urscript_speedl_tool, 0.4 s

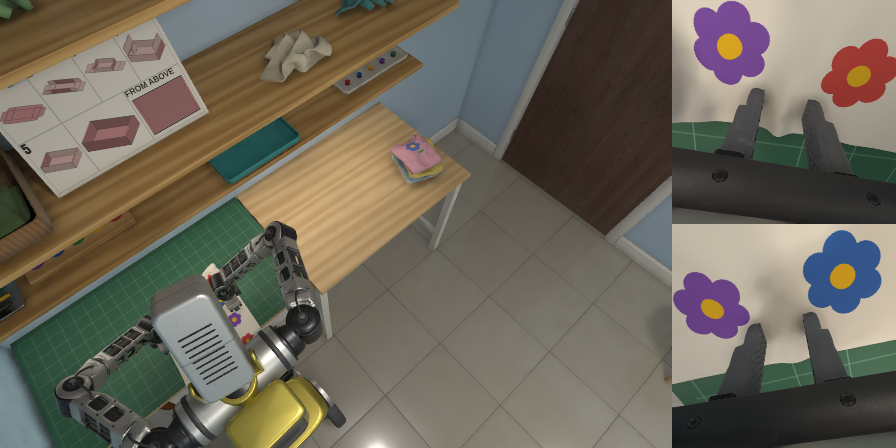R -425 1530 543, 0 100 0, -59 0 81, 32. L -630 1529 396, 0 100 0, 59 0 -81, 33. Base. Camera 2303, -2 86 50, 100 3 0

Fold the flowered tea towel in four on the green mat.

speedl(in_tool([0.010, 0.000, 0.000, 0.00, 0.00, -0.01]), a=5) # right
rq_move(225) # right
speedl(in_tool([-0.007, 0.001, 0.000, 0.00, 0.01, 0.00]), a=5) # left
rq_move(222) # left
set_base([0.000, 0.000, 0.000])
